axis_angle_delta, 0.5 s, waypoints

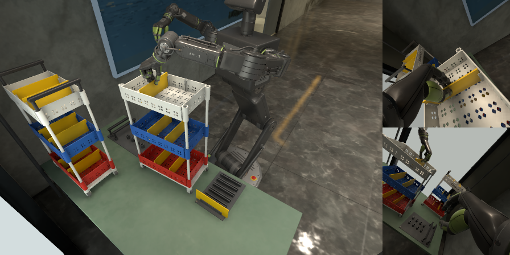R 273 -449 586, 36 17 -92, 83 39 39, 25, tips 15 27 124, 24 66 125, 6 67 125, -10 40 66, -22 39 60. L 534 -44 568, 1 -6 -100, -40 92 -6, 1, tips 16 -38 124, 24 -54 125, 7 -55 125, -10 -43 55, -22 -42 50. Base. Camera 876 738 1002, -43 -63 -64, -81 58 -2

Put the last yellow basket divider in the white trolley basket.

right position: 0.0 0.0 0.0; gripper: 2.5; thumb: 0.0 -0.1 0.1; ring: 0.0 0.0 0.0; little: 0.0 0.0 -0.1
left position: 0.1 0.2 3.4; rotation: 0.05 0.09 0.99 0.5; gripper: 1.6; thumb: 0.0 0.7 0.0; index: 0.0 -0.9 0.0; middle: 0.0 -0.8 0.0; ring: 0.0 0.2 0.8; little: 0.1 0.2 0.7
base: 0.0 0.0 0.0
